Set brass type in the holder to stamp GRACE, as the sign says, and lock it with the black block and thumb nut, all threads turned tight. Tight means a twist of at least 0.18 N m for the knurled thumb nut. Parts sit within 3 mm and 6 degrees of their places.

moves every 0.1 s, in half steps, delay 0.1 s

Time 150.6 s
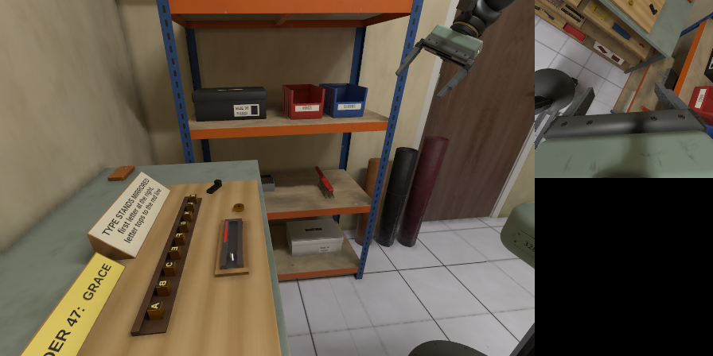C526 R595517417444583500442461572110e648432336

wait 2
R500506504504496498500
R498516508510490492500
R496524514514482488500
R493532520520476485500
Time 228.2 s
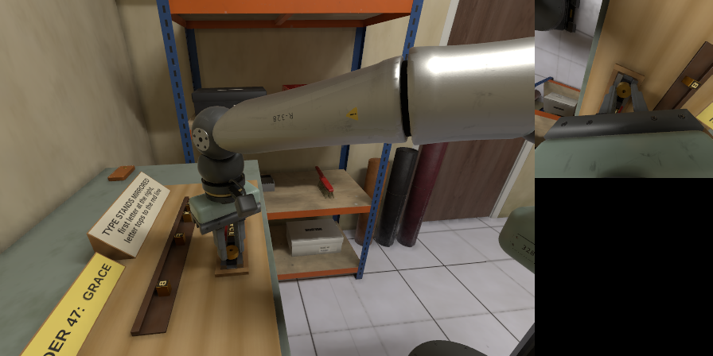C526 R481582338500600500413500451025e560504298

R500500500500614500500
R500500500500616500500
R500500500500616500500e498522490
R500500500500618500500
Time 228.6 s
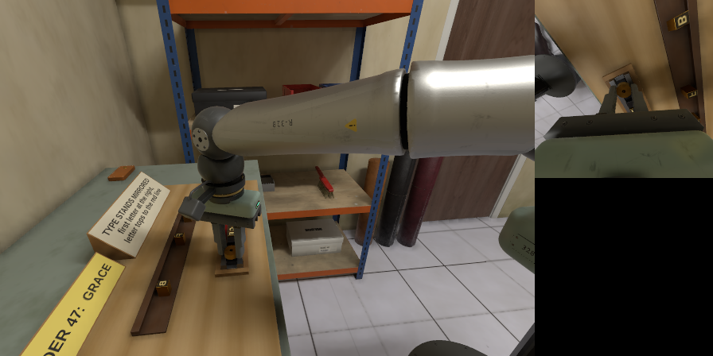C526 R481582338500600500407500536025e560508297

R500500500500616500500
R500500500500616500500
R500500500500616500500
R500500500500616500500
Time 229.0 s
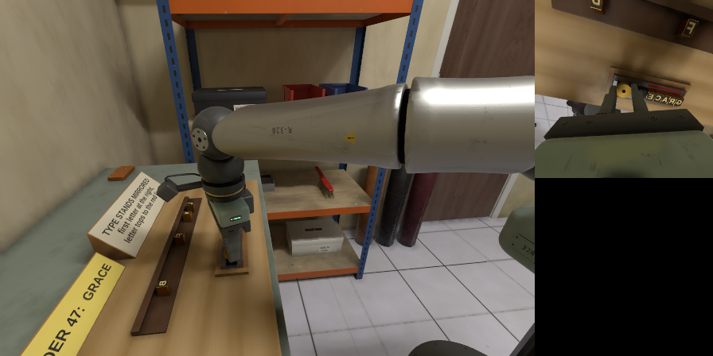C526 R481583338500600500469500595025e559511295

R500500500500618500500e498516496
R498500500500618500500
R500500500500616500500
R500500500500616500500
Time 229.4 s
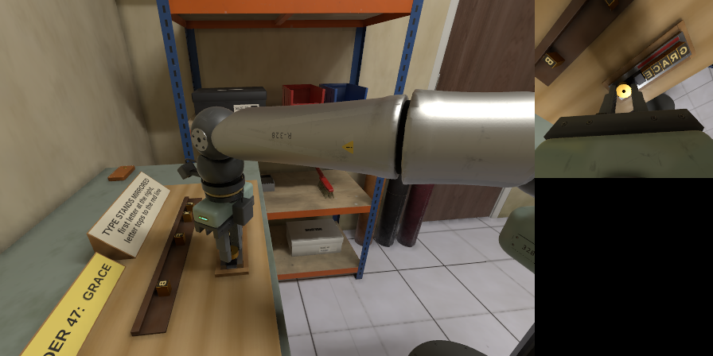C526 R481583338500600500555500584025e559514294

R500500500500616500500e500514496
R500500500500616500500
R500500500500616500500
R500500500500616500500
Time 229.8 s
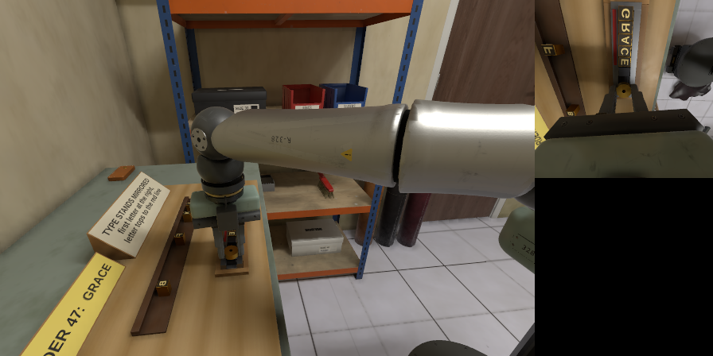C526 R481583338500600500599500510025e559517294

R500500500500608500500
R500500500500594500500e500514496
R500500500500558500500
hold
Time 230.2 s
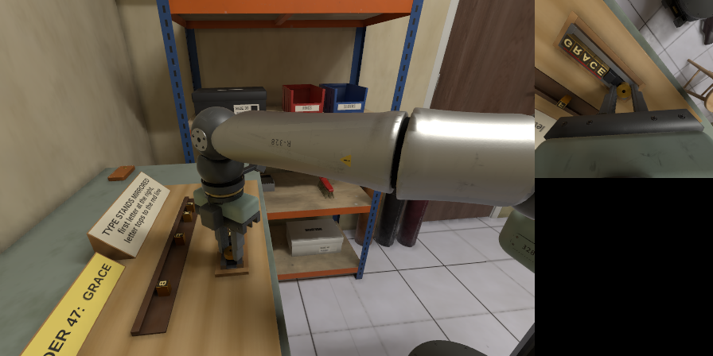C526 R480583338500600500580500440025e559519293

hold
hold
R500500500500498500510
R500500500500490500507
R500500500500456500500
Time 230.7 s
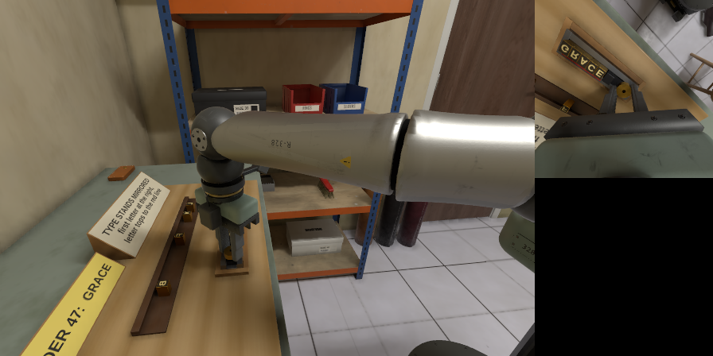C526 R480583338500600500578500437029e559519293

R500498500500416500500
R500494500500394500500
R500492502500386500500
R500492502500384500500e502490502
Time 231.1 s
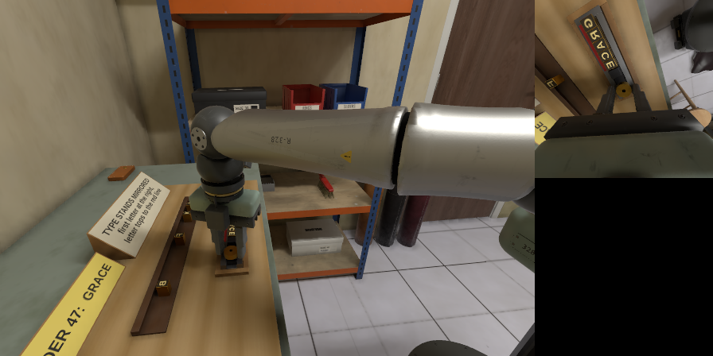C526 R480582338500600500599500487032e559517294

R500492500500384502500e502494498
R500494500500384502500e502488500
R500496500502384500500
R500498500502384500500
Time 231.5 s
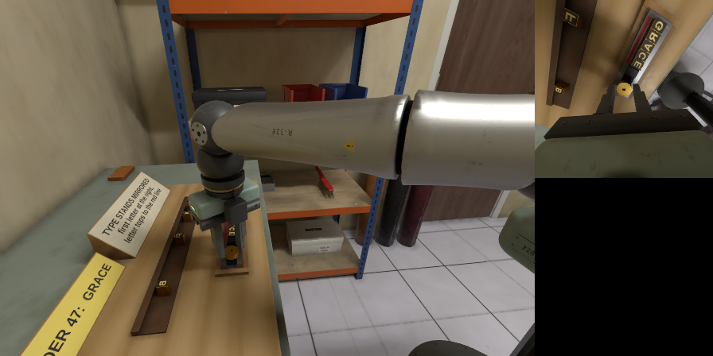C526 R480580338500600500573501569032e559515294

R500500498500382500500
R502500500500384500500e498490504
R500500502500384500500
R500502500500384500500
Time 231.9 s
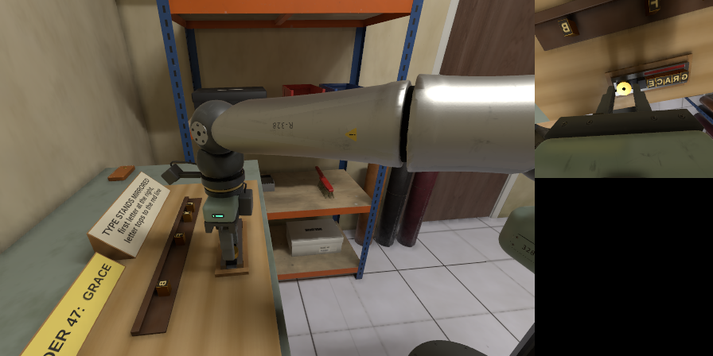C526 R481580338500600500492500600032e560511295

R500506500500384500500
R500508500500384500500e498494506
R500508500500384500500
R500508500500384500500
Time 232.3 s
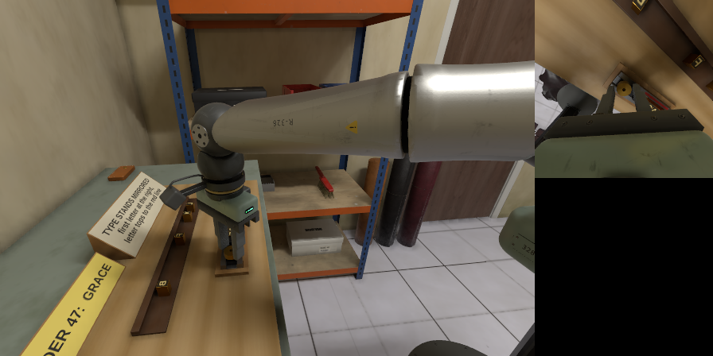C526 R481581338500600500418500557032e560509296

R500504500500382500500
R500502500502382500500
R500500500500386500500e502488506
R500500500500402500500
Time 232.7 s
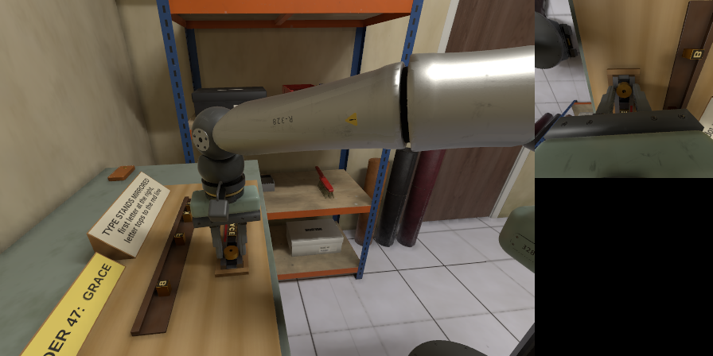C526 R481583338500600500404500471032e560505298

R500500500500424500491
R500500498500454500500
R500500500500488500484
R500500500500534500500
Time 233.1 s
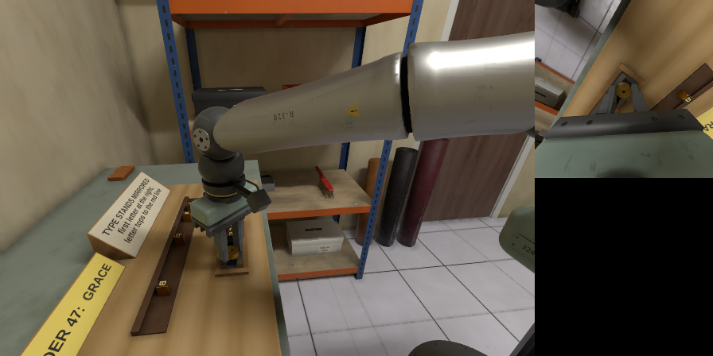C526 R481583338500600500436500424026e560503299

R500500500500572500500
R500500500500596500500
R500500500500610500500
R500500500500616500500e498522490
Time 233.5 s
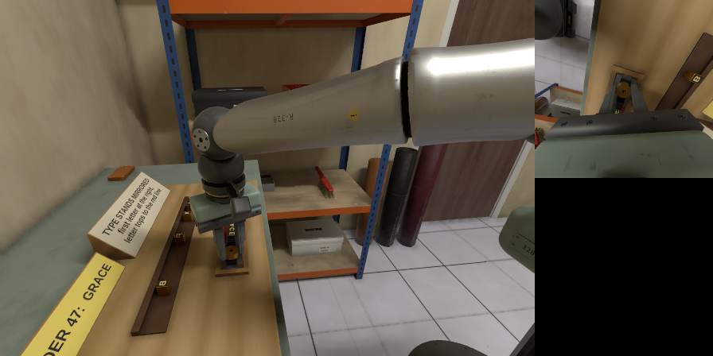C526 R481583338500600500408500461025e560505298

R500500500500618500500
R500500500500616500500
R500500500500616500500
R500500500500616500500
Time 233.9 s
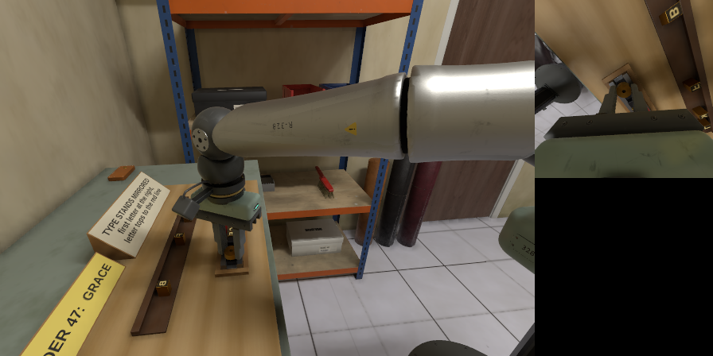C526 R481583338500600500411500546025e560509296

R500500500500616500500e498518494
R500500500500616500500
R500500500500616500500
R500500500500616500500
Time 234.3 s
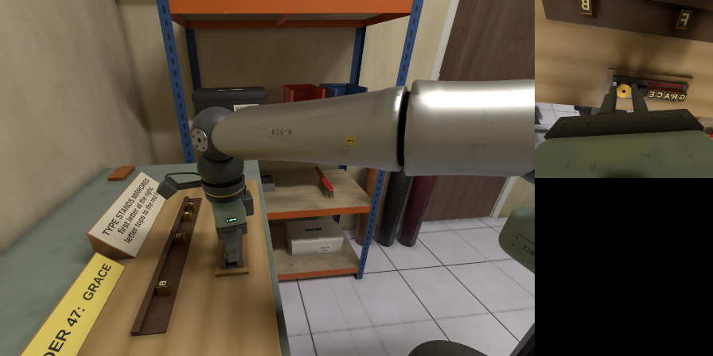C526 R481583338500600500480500598025e559512295

R500500500500616500500e500518494
R500500500500616502500
R500500500500616502500
R500500500500616500500
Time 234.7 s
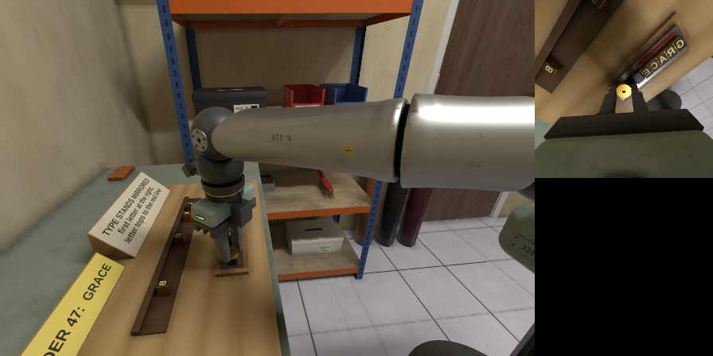C526 R481583338500600500564500577025e559515294

R500500500500618500500
R500500500500618500500
R500500500500614500500e498516498
R500500500500608500500
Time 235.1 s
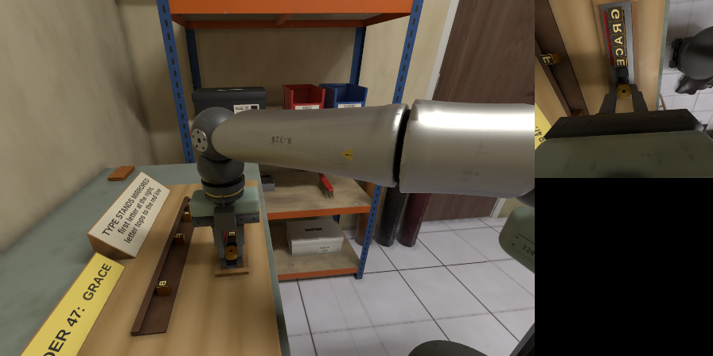C526 R481583338500600500600500499025e559517294

R500500500500594500500
R500500500500556500500
R500500500500520500500
hold
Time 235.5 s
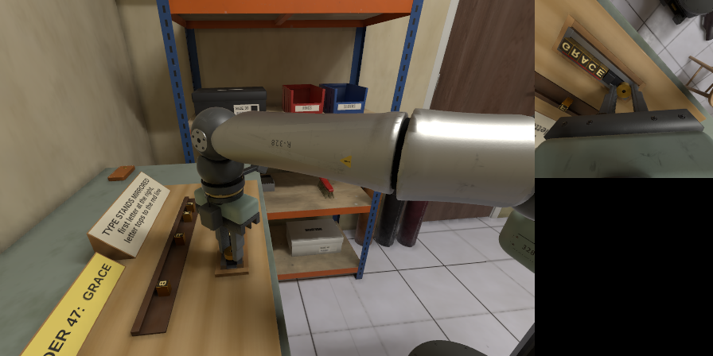C526 R481583338500600500579500438025e559519293

hold
R500500500500498500510
R500500500500492500507
R500500500500462500500
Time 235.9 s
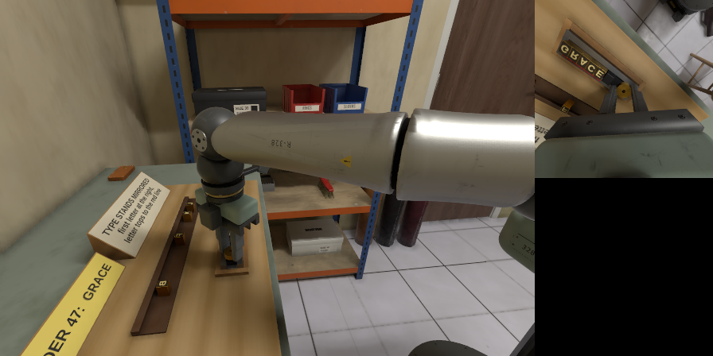C526 R481583338500600500578500437025e559519293

R500500500500428500500
R500496500500404500500e502492500
R500492500500390500500
R500490500500384500500
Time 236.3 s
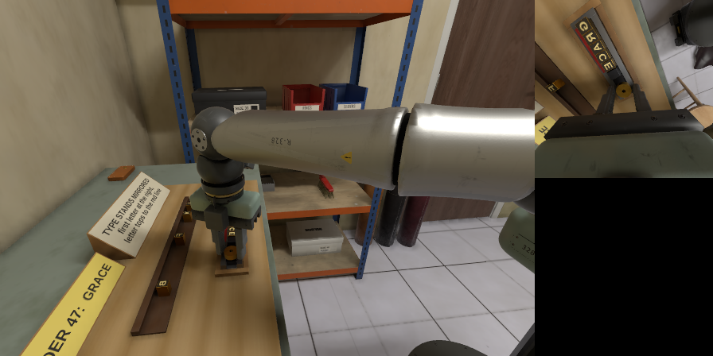C526 R481582338500600500598500480032e559517293

R500490500500384500500e500488502
R500494502500384500500e502494500
R500498500500384500500
R500498500500384500500
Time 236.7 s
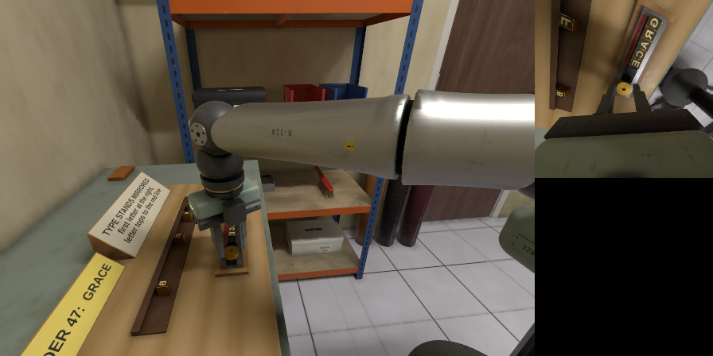C526 R481581338500600500577500564032e559515294

R500498500500384500500
R500500502500384500500
R500500500500384500500e500490504
R500500500500384500500
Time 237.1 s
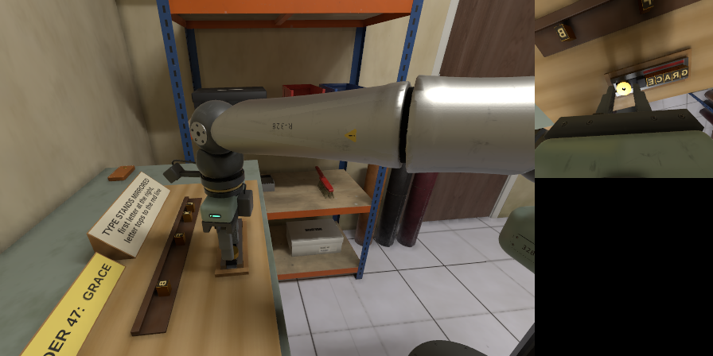C526 R481580338500600500499500600032e560511295

R500504500500384500500
R500508500500384500500
R500510500500384500500e500492504
R500508500500382500500e500494504
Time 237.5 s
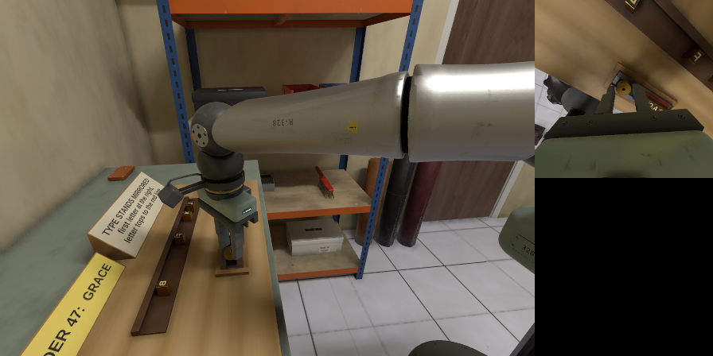C526 R481581338500600500422500563032e560509296

R500506500500390500500e500490506
R500504500500432500500
R500500500500476500491
R500500500500494500500
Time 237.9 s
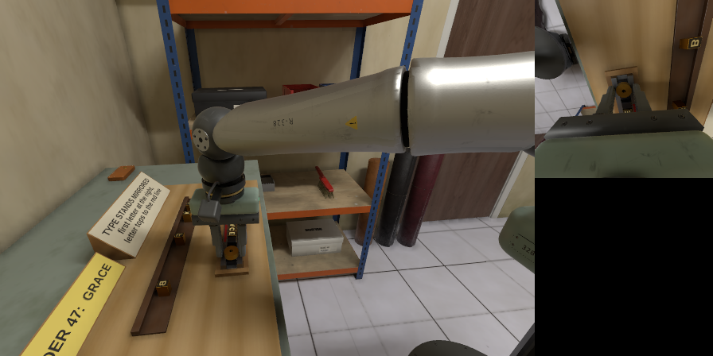C526 R481583338500600500400500494032e560507297

R500500500500498500490
R500500500500512500490
R500500500500532500490
R500500500500568500500
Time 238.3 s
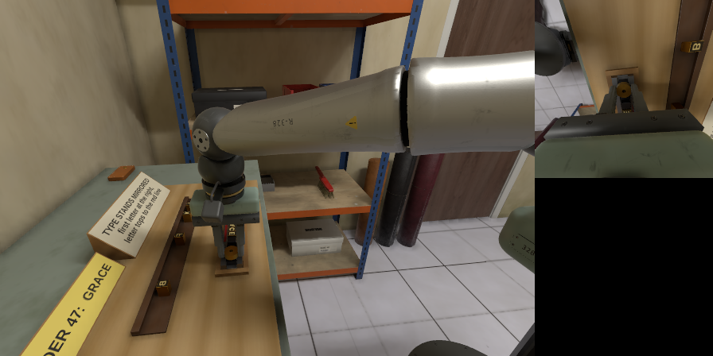C526 R481583338500600500400500494025e560507297

R500500500500600500500
R500500500500614500500
R500500500500616500500e498520492
R500500500500616500500
